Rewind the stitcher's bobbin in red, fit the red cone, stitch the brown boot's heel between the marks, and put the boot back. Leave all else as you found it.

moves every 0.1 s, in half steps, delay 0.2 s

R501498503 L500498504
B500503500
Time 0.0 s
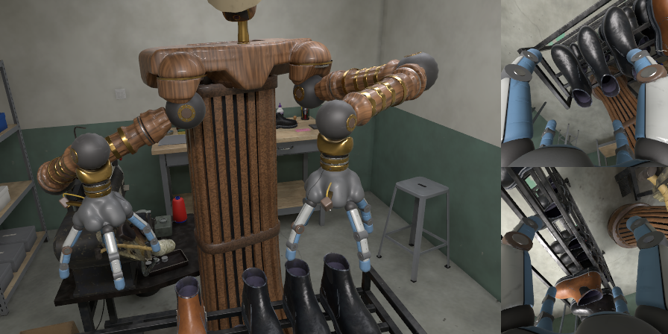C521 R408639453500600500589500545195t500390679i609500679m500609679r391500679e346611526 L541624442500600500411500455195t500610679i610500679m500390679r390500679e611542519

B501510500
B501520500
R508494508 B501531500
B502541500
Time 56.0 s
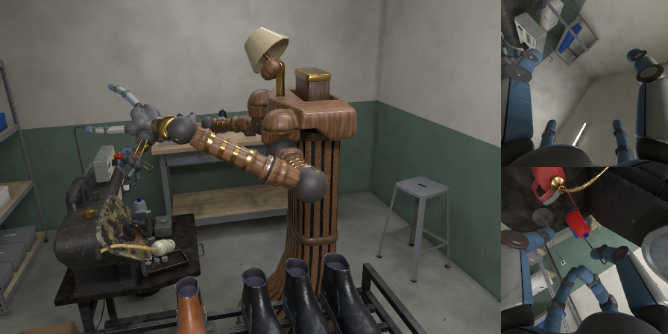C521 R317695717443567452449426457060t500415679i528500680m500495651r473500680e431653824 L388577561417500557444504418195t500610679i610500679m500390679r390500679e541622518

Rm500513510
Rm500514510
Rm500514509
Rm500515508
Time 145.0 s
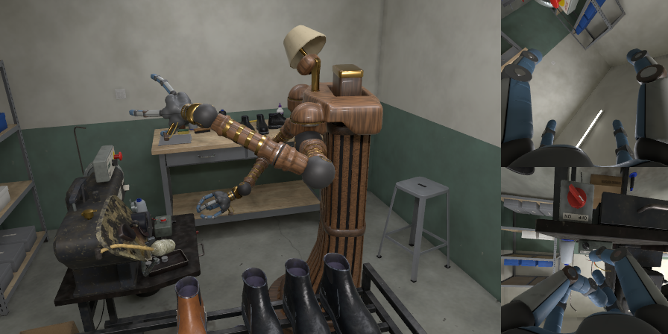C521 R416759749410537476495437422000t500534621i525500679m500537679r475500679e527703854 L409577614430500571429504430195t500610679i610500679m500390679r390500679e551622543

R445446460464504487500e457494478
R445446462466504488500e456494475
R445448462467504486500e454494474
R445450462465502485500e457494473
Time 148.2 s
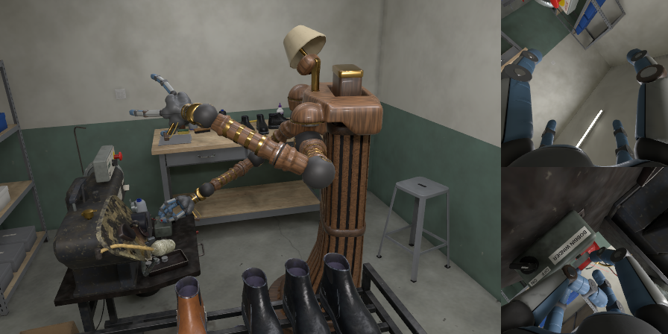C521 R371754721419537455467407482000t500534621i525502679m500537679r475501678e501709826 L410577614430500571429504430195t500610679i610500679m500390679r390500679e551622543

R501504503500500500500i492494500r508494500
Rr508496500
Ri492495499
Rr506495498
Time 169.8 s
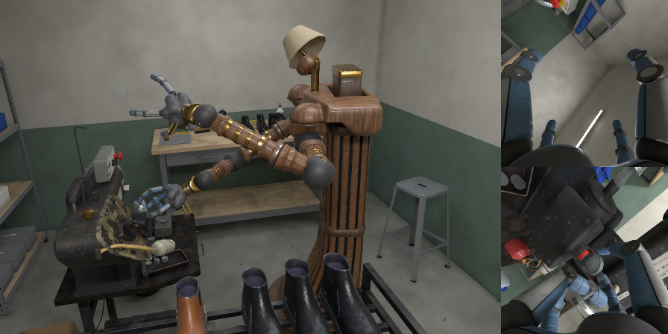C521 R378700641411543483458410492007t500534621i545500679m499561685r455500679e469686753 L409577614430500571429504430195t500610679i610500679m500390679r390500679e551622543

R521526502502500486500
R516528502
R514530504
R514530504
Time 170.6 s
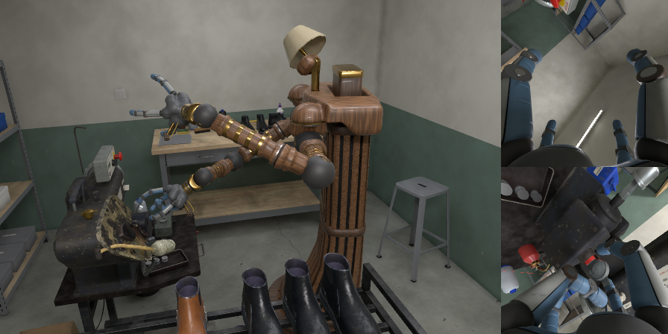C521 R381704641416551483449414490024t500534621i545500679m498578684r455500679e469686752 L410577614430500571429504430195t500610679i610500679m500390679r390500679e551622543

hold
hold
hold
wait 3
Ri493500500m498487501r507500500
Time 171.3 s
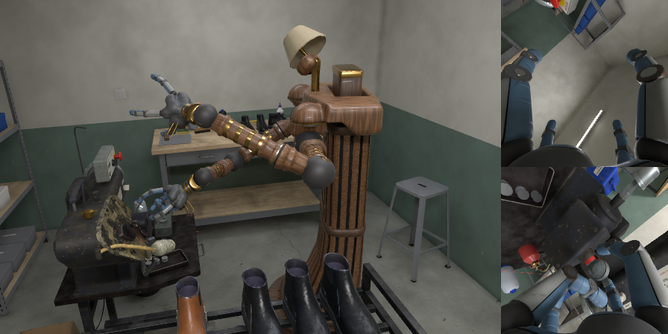C521 R381704642416552483449414490025t500534622i545500679m498578684r455500679e469686752 L410577614430500571429504430195t500610679i610500679m500390679r390500679e551622543

Rm498495501
Rm498494501
Rm500485501
Rm501482502
Rm503482502
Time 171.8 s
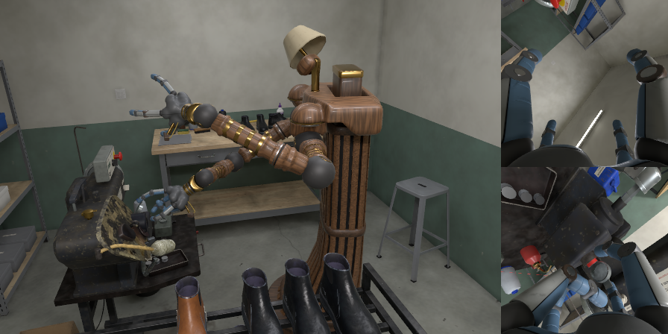C521 R382706641416552484449415490036t500534621i538500679m497590683r461500679e470687752 L410577614430500571429504430195t500610679i610500679m500390679r390500679e551622543

Rm503482502
Rm504482502
hold
Rm502482502
Rm501482502
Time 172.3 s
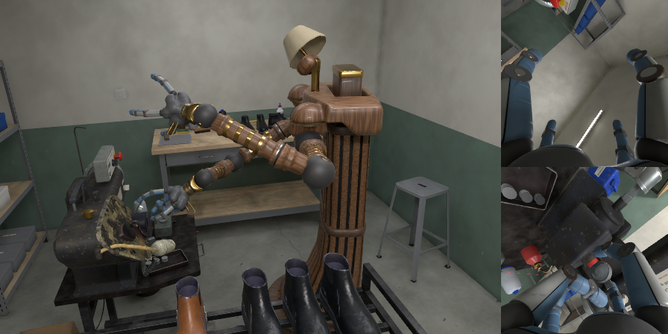C521 R382706642416552484449415491036t500534621i538500679m499590683r462500679e470687752 L410577614430500571429504430195t500610679i610500679m500390679r390500679e551621543

Rm500482502
R502508501m499482502
R490502498500500504500m498482502
R477498497500500511500
R470494498498500514500m499482502
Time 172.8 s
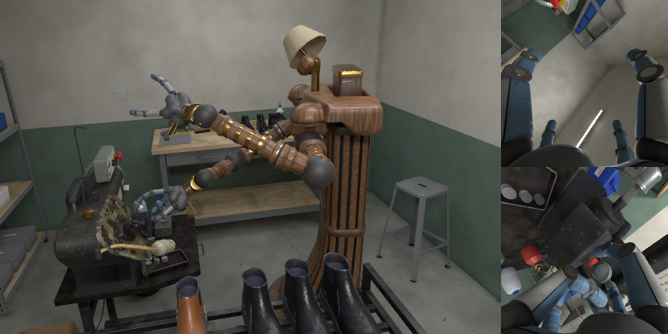C521 R382706642416552484449415491036t500534622i538500679m498590683r462500679e470687752 L410577614430500571429504430195t500610679i610500679m500390679r390500679e551622543

R470490500496500514500m500482501
R470486498496500516500m501490500e495490496
R470486498496500516500m501505499
R477490499m502507498
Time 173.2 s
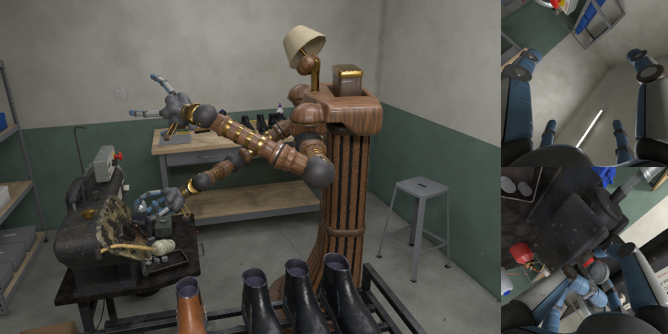C521 R376705641412544483457410492017t500534621i538500679m497571686r462500679e470687751 L409577614430500571429505430195t500610679i610500679m500390679r390500679e551621543

R485496500m502507497
R492498499m502507497
R497498501m501507497
Rm500507497
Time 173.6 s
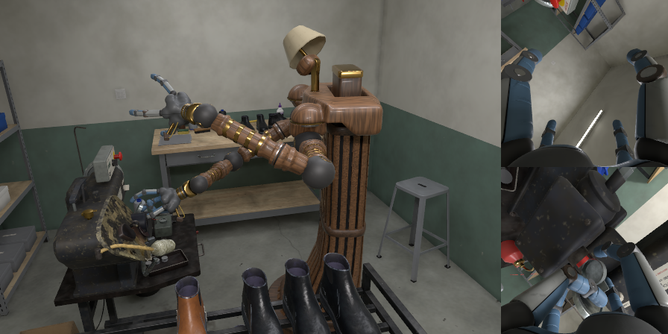C521 R370703640409538483463408493019t500534621i538500679m499573684r462500679e469685750 L409577614430500571429504430195t500610679i610500679m500390679r390500679e551621543

Rm500505497
hold
hold
hold
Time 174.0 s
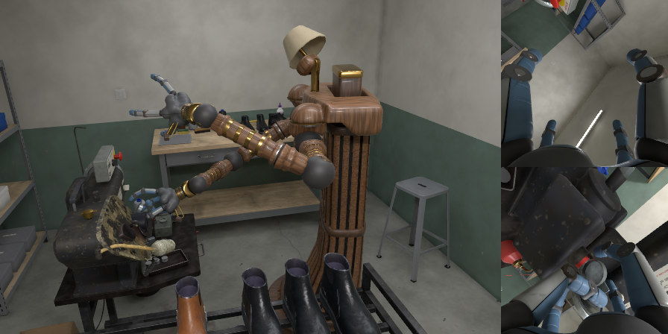C521 R369703640409538483463408493027t500534621i538500679m500580680r462500679e469685750 L409577614430500571429504430195t500610679i610500679m500390679r390500679e551621543

Ri493500501r507500501
hold
Ri493500501r507500501
Ri493500501r507500501
Ri493500500r507500500
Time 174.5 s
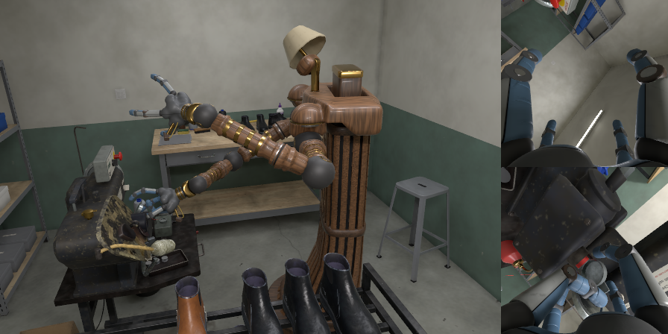C521 R369703640409538483463407493028t500534621i534500680m500582679r466500680e469685750 L409577614430500571429504430195t500610679i610500679m500390679r390500679e551622543

Ri493500500r507500500
Ri492500499r507500500
Ri491500499r508500499
Ri491500498r509500498
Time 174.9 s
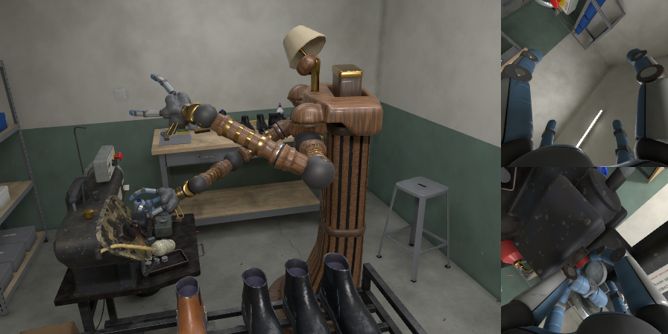C521 R369703640409538483463408493028t500534622i526500681m500582679r474500681e469685750 L409577614430500571429504430195t500610679i610500679m500390679r390500679e551622543

Ri490500498r510500497
Ri489500496r511500496
Ri488500496r512500496
hold
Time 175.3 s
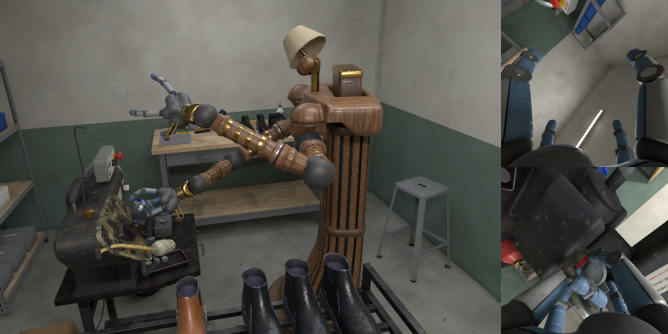C521 R369703640409538483463407493028t500534621i522500682m500582679r477500682e469685750 L410577614430500571429504430195t500610679i610500679m500390679r390500679e551622543

R504500502501498503500
R506500500
hold
R506498500
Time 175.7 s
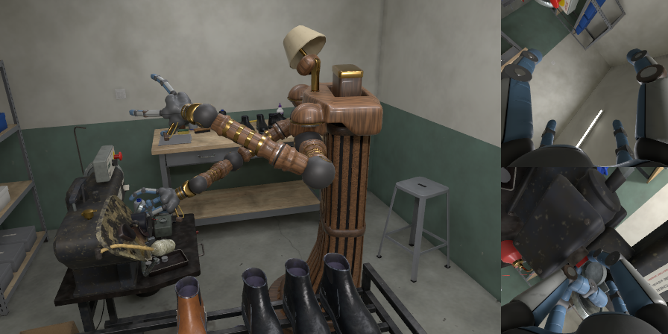C521 R369703640409537482463407493028t500534621i522500683m500582679r478500683e469685751 L410577614430500571429504430195t500610679i610500679m500390679r390500679e551622543

hold
hold
hold
hold
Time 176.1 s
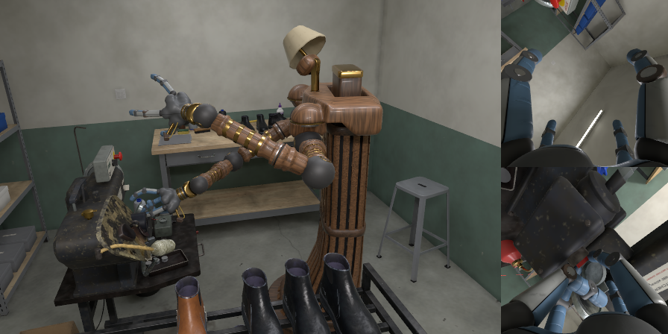C521 R370703640409537482464407492028t500534621i521501683m500582679r477501683e469685751 L409577614430500571429504430195t500610679i610500679m500390679r390500679e551622543

R505498504
hold
R505500504
hold
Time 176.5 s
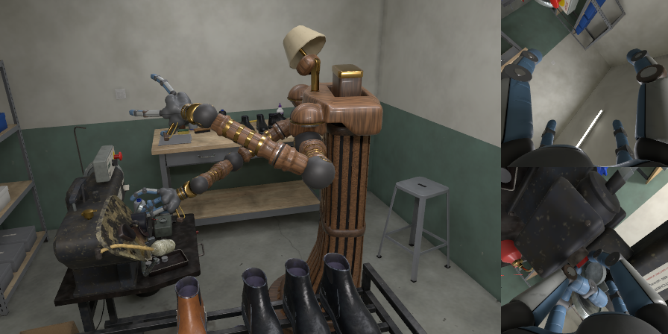C521 R370703640409537482464407492028t500534621i521501683m500582679r477501683e469685751 L409577614430500571429504430195t500610679i610500679m500390679r390500679e551622543

hold
hold
hold
Ri507500500r493500500
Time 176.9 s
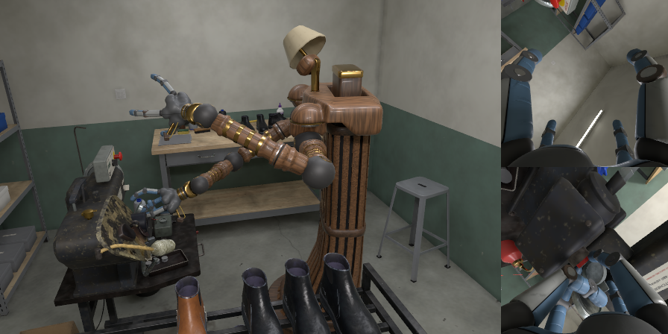C521 R371703640409537482464407492028t500534621i522501683m500582679r478501683e469686751 L410577614430500571429504430195t500610679i610500679m500390679r390500679e551622543

hold
Ri507499500r493500500
Ri508499500r493499500
Ri509499501r491500501
Ri507500500r493499500
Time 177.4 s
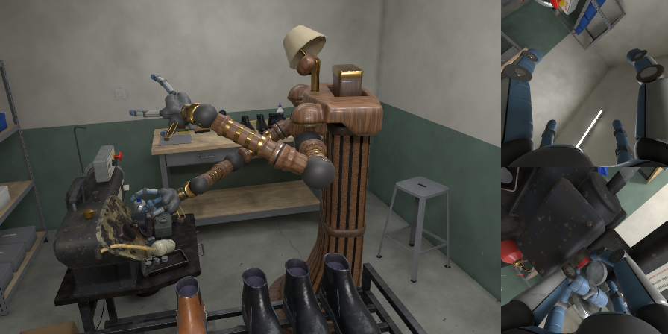C521 R371703640409537482464407492028t500534621i528501683m500582679r471501683e470686751 L409577614430500571429504430195t500610679i610500679m500390679r390500679e551622543

Ri507500499r493499499
Ri507499499r493499499
Ri507499499r493500499
Ri507499499r493500499
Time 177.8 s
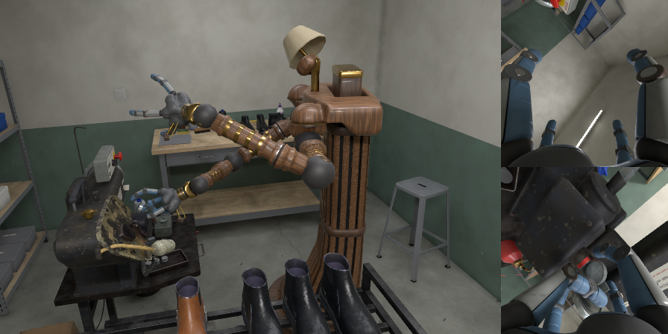C521 R371703640409537482464407492028t500534621i536501682m500582679r463500682e470686751 L409577614430500571429504430195t500610679i610500679m500390679r390500679e551622543

Ri507500499r494500499
Ri504500498r497500498
R504494502i501500498r499500498
R510478502500500504500
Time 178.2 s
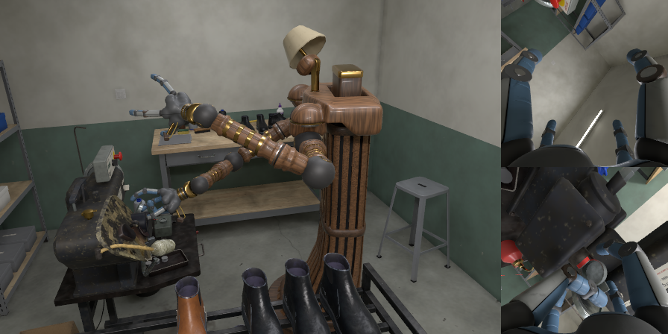C521 R371703640409537482464407492028t500534621i545500681m500582679r455500681e470686751 L409577614430500571429504430195t500610679i610500679m500390679r390500679e551622543

R516460504498500510500
R519450506497500512500
R517454505498500510500e497492503
R512472503499500508500e496490498
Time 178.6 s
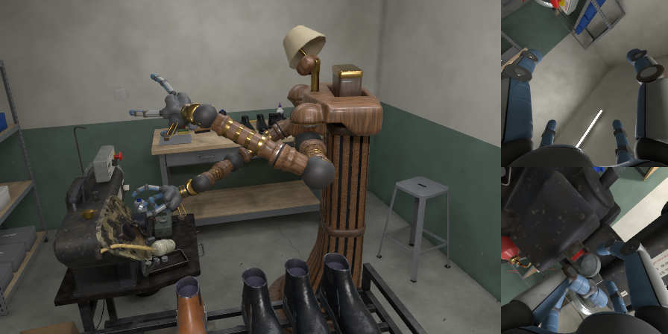C521 R372698640407533482468406493028t500534621i544500679m500582679r455500679e469686752 L409577614430500571429504430195t500610679i610500679m500390679r390500679e551622543

R504490502
R501498503
hold
Rm500485500
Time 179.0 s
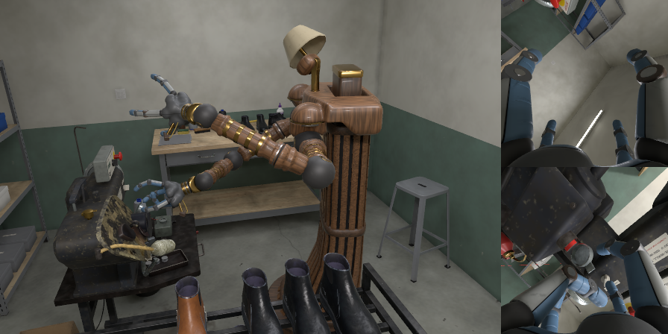C521 R374693640406529481472404494029t500534622i544500679m500582679r455500679e469685754 L410577614430500571429504430195t500610679i610500679m500390679r390500679e551621543

Rm500486501
Rm500487502
Rm500489502
Rm500488501
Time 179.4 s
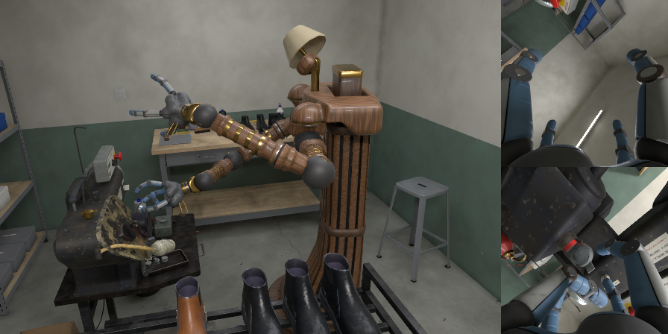C521 R374693640406529481472404494017t500534621i544500679m500570680r455500679e469685754 L409577614430500571429504430195t500610679i610500679m500390679r390500679e551621543

Rm500487500
Rm500487499
Rm500487499
Rm500488499
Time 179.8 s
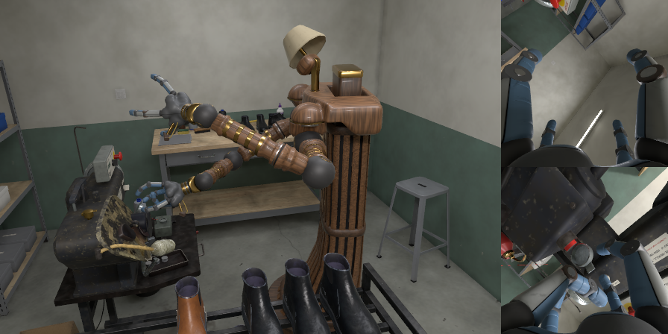C521 R374693640406529481472404494003t500534621i544500679m500557681r455500679e469685754 L409577614430500571429504430195t500610679i610500679m500390679r390500679e551621543

Rm500488499
Rm500490499
Rm500493499
hold
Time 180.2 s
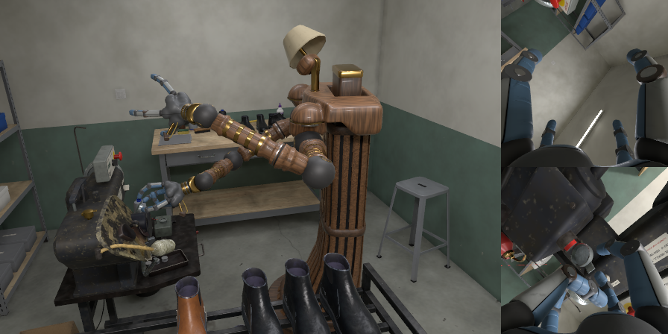C521 R374693640406529481472404494000t500534621i544500679m500543680r455500679e469685754 L409577614430500571429504430195t500610679i610500679m500390679r390500679e551621543

R502500501
R500514500
R502528501
R516530504500500494500
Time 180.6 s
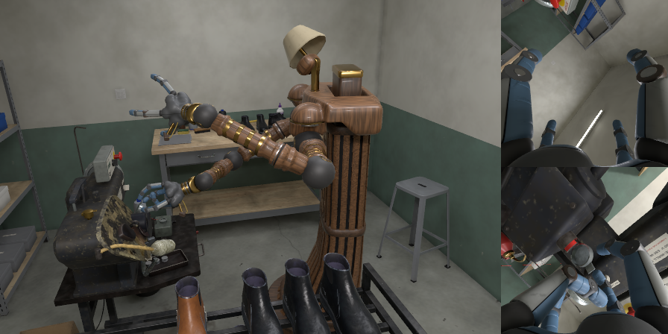C521 R374693640406529481472404494000t500534621i544500679m500538679r455500679e469685753 L409577614430500571429504430195t500610679i610500679m500390679r390500679e551621543

R531526509501500487500
R535522510504500480500
R533522509506502476500
R526518506505502478500
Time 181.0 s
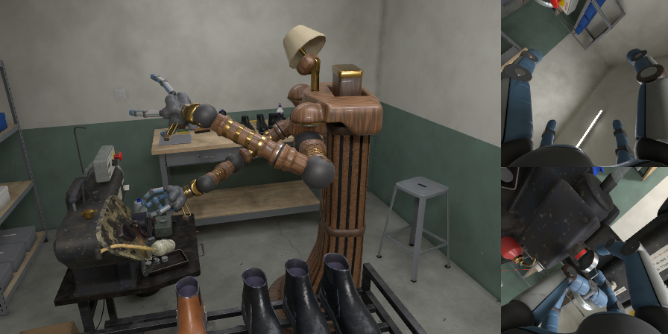C521 R378700641408535482466406493000t500534621i544500679m500538679r455500679e471688754 L409577614430500571429504430195t500610679i610500679m500390679r390500679e551621543

R520518504504500480500e495490491
R511514505502500484500
R508510506503500488500
R507508503
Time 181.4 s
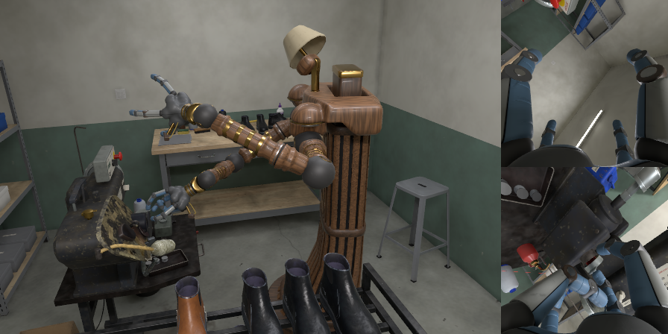C521 R383705642415549483452413490000t500534621i544500679m500538679r455500679e470688753 L410577614430500571429504430195t500610679i610500679m500390679r390500679e551622543

R504506502
R504506502m500498500
Rm501496499
R501504503m501493498
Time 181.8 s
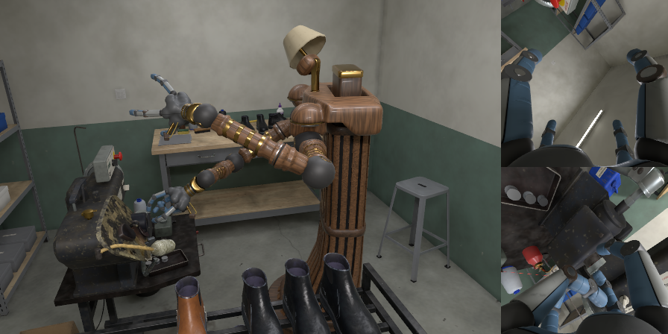C521 R383707642416553484449415489000t500534622i544500679m500540679r455500679e470688753 L410577614430500571429504430195t500610679i610500679m500390679r390500679e551621543

Rm502490497
Rm502487496
Rm502485495
Rm502485495
Rm502484494
R504502502
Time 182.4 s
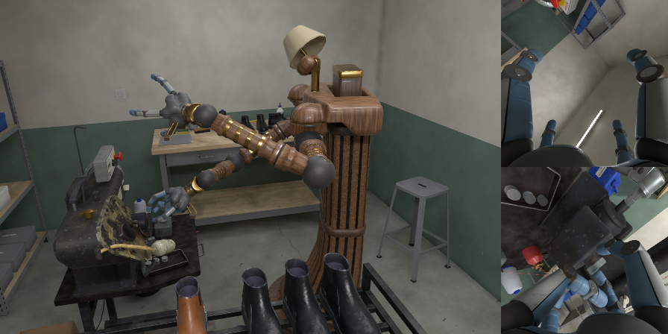C521 R383707642416552484449415489000t500534621i544500679m500539679r455500679e470688753 L410577614430500571429504430195t500610679i610500679m500390679r390500679e551622543

R506488502m501485494
R514472508m500485494
R526470541501498498500m499490496e495504537
R537474576501494498500m498503502e498520573
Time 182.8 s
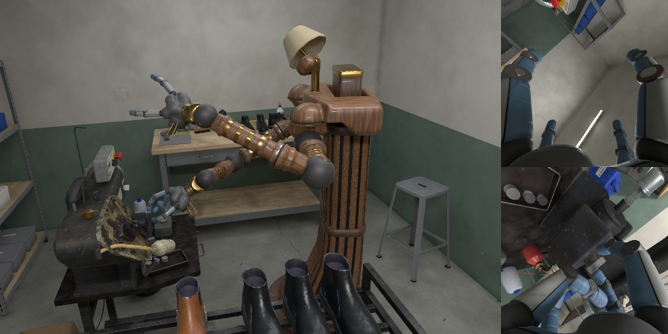C521 R383706642416552484449415489000t500534621i544500679m501534678r455500679e470688753 L409577614430500571429504430195t500610679i610500679m500390679r390500679e551622543

R542478596501494498500m499510504e504528588
R543480598500494496500m500511504e511530587
R542482596502494496500m500508503e515528584
R543484594502494496500e518526581
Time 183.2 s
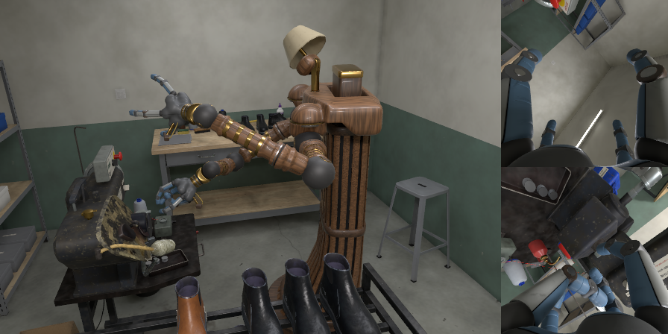C521 R391701655418553481448415487000t500534622i544500679m500529676r455500679e470692767 L410577614430500571429504430195t500610679i610500679m500390679r390500679e551622543

R543482594502494496500e521522580
R545482595502494496500m500501500e526520578
R542480596502496496500e528520577
R542482596502496496500e531518576
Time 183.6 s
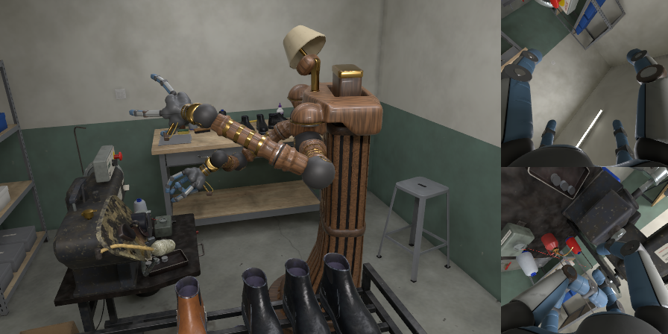C521 R401697675420556477447417484000t500534621i544500679m500536679r455500679e475698786 L409577614430500571429504430195t500610679i610500679m500390679r390500679e551622543

R544482597503494497500e533516577
R545482595502494496500e537516576
R543482594502494496500e541514573
R542482596502494496500e545510573
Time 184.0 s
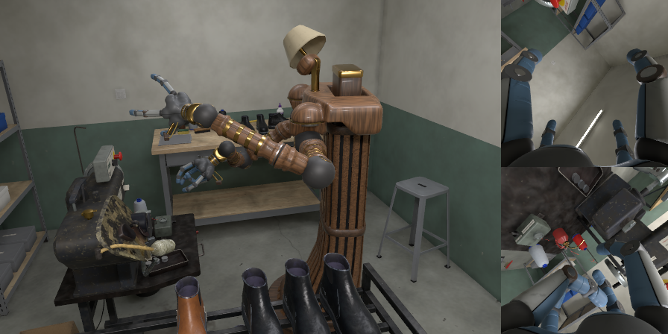C521 R410694695422557474446418481000t500534622i544500679m500537679r455500679e483703804 L410577614430500571429504430195t500610679i610500679m500390679r390500679e551622543

R544482597502494496500e550510573
R544482597502496496500e552508572
R542482596502496496500e555504571
R543482594502494496500e558504568
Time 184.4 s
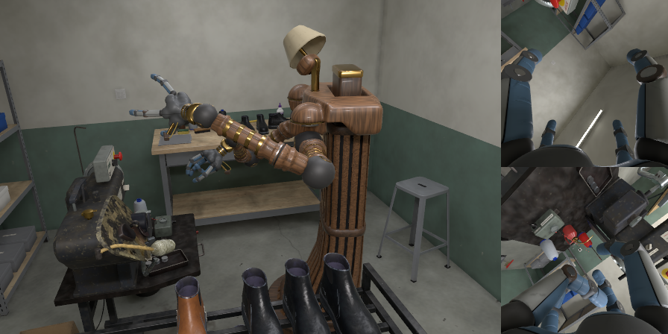C521 R420690715425559470446419477000t500534621i544500679m500537679r455500679e494706820 L410577614430500571429504430195t500610679i610500679m500390679r390500679e551622543

R545482595502494496500e563504568
R541484589502494496500e563500561
R526488557
hold
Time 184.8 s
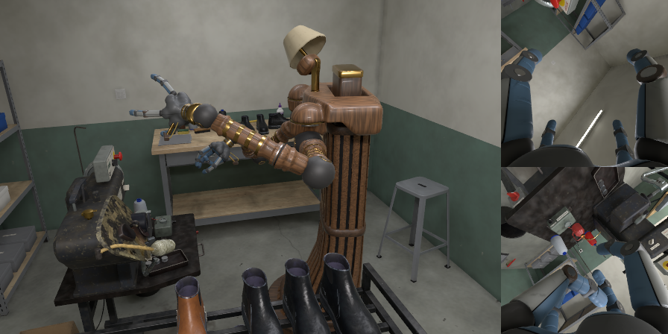C521 R429686735427560467445420475000t500534621i544500679m500537679r455500679e508708835 L410577614430500571429504430195t500610679i610500679m500390679r390500679e551622543

R501500503501500498500
R499500502
hold
hold
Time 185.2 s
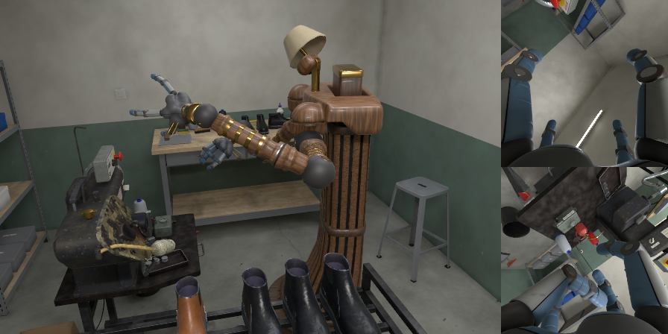C521 R433685742428561466445421473000t500534621i544500679m500537679r455500679e513708840 L410577614430500571429504430195t500610679i610500679m500390679r390500679e551622543

hold
hold
hold
hold
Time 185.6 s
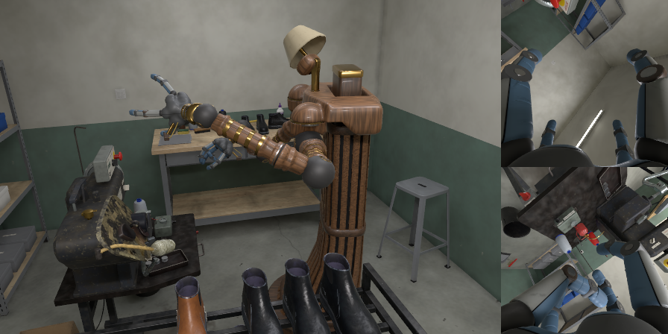C521 R433685742429561467445421473000t500534621i544500679m500537679r455500679e513707840 L410577614430500571429504430195t500610679i610500679m500390679r390500679e551622543

R501500503
R501500503
hold
hold
